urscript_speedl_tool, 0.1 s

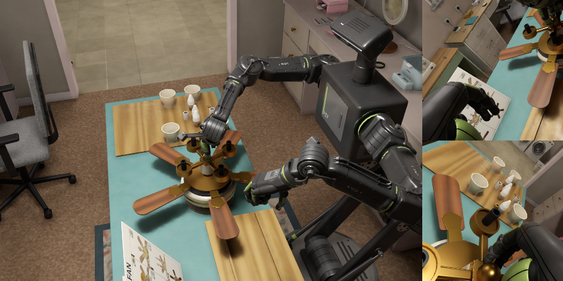R -54 1009 1163, -1 100 0, -17 0 99, 21, tips 13 27 124, 23 62 125, 5 62 125, -11 42 56, -22 42 51. L 117 852 783, 0 100 0, 92 0 -39, 49, tips 15 -15 124, 24 -78 125, 6 -79 126, -9 -40 66, -22 -39 60. Base. Camera 1220, -2 63 78, 100 4 0

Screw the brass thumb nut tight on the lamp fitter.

speedl(in_tool([0.006, 0.008, -0.002, 0.06, -0.02, -0.10]), a=5) # right
rq_move(241) # right
set_thumb([0.003, -0.017, 0.021]) # right
set_index([0.005, 0.023, 0.011]) # right
set_middle([-0.001, 0.023, 0.018]) # right
set_ring([0.000, 0.000, 0.000]) # right
set_little([0.000, 0.000, 0.000]) # right
speedl(in_tool([0.000, 0.000, 0.000, 0.00, 0.00, 0.00]), a=5) # left
rq_move(126) # left
set_thumb([0.000, 0.000, 0.000]) # left
set_index([0.000, 0.000, 0.000]) # left
set_middle([0.000, 0.000, 0.000]) # left
set_ring([0.000, 0.000, 0.000]) # left
set_little([0.000, 0.000, 0.000]) # left
set_base([0.000, 0.000, 0.00])
